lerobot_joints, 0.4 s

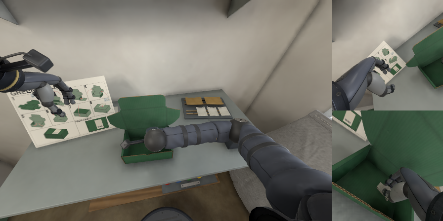R joints 61 20 -86 117 26 -97 88, 446 5 889, 0 0 -100, 100 3 0, 0, tips 16 38 123, 21 53 125, 4 47 125, -13 47 122, -28 49 109. L joints 83 61 -47 128 76 -105 57, 446 249 1175, 0 1 -100, -100 0 0, 40, tips 15 -19 124, 24 -74 125, 6 -74 125, -10 -40 66, -21 -39 60. Torso joints 712. Base. Camera 131 -14 1426, 70 -11 -71, -16 -99 0
{"right_j1.pos": 60.8, "right_j2.pos": 20.4, "right_j3.pos": -86.0, "right_j4.pos": 117.0, "right_j5.pos": 25.6, "right_j6.pos": -96.7, "right_j7.pos": 87.9, "right_grip.pos": 0, "right_thumb_x.pos": 16.3, "right_thumb_y.pos": 37.8, "right_thumb_z.pos": 123.0, "right_index_x.pos": 21.5, "right_index_y.pos": 52.5, "right_index_z.pos": 124.9, "right_middle_x.pos": 3.8, "right_middle_y.pos": 46.8, "right_middle_z.pos": 125.1, "right_ring_x.pos": -12.9, "right_ring_y.pos": 47.2, "right_ring_z.pos": 121.6, "right_little_x.pos": -27.9, "right_little_y.pos": 48.8, "right_little_z.pos": 109.5, "left_j1.pos": 83.2, "left_j2.pos": 61.1, "left_j3.pos": -46.9, "left_j4.pos": 128.0, "left_j5.pos": 76.2, "left_j6.pos": -104.6, "left_j7.pos": 57.3, "left_grip.pos": 41, "left_thumb_x.pos": 15.1, "left_thumb_y.pos": -19.4, "left_thumb_z.pos": 124.1, "left_index_x.pos": 23.9, "left_index_y.pos": -74.0, "left_index_z.pos": 125.3, "left_middle_x.pos": 6.4, "left_middle_y.pos": -73.9, "left_middle_z.pos": 124.9, "left_ring_x.pos": -9.8, "left_ring_y.pos": -39.8, "left_ring_z.pos": 65.9, "left_little_x.pos": -21.1, "left_little_y.pos": -38.9, "left_little_z.pos": 59.7, "t1.pos": 711.8, "forward.pos": 0.0, "left.pos": 0.0, "turn_left.pos": 0.0}

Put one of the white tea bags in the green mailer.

{"right_j1.pos": 60.0, "right_j2.pos": 20.7, "right_j3.pos": -86.6, "right_j4.pos": 116.5, "right_j5.pos": 24.5, "right_j6.pos": -95.6, "right_j7.pos": 88.1, "right_grip.pos": 0, "right_thumb_x.pos": 15.9, "right_thumb_y.pos": 46.7, "right_thumb_z.pos": 119.8, "right_index_x.pos": 20.0, "right_index_y.pos": 46.3, "right_index_z.pos": 122.6, "right_middle_x.pos": 4.4, "right_middle_y.pos": 42.9, "right_middle_z.pos": 123.0, "right_ring_x.pos": -12.9, "right_ring_y.pos": 47.9, "right_ring_z.pos": 121.6, "right_little_x.pos": -27.7, "right_little_y.pos": 49.5, "right_little_z.pos": 109.4, "left_j1.pos": 83.2, "left_j2.pos": 61.1, "left_j3.pos": -46.9, "left_j4.pos": 127.9, "left_j5.pos": 76.2, "left_j6.pos": -104.6, "left_j7.pos": 57.3, "left_grip.pos": 42, "left_thumb_x.pos": 15.0, "left_thumb_y.pos": -19.4, "left_thumb_z.pos": 124.1, "left_index_x.pos": 23.9, "left_index_y.pos": -74.1, "left_index_z.pos": 125.3, "left_middle_x.pos": 6.4, "left_middle_y.pos": -73.2, "left_middle_z.pos": 125.1, "left_ring_x.pos": -9.8, "left_ring_y.pos": -39.8, "left_ring_z.pos": 65.9, "left_little_x.pos": -20.9, "left_little_y.pos": -38.9, "left_little_z.pos": 59.8, "t1.pos": 711.7, "forward.pos": 0.0, "left.pos": 0.0, "turn_left.pos": 0.0}
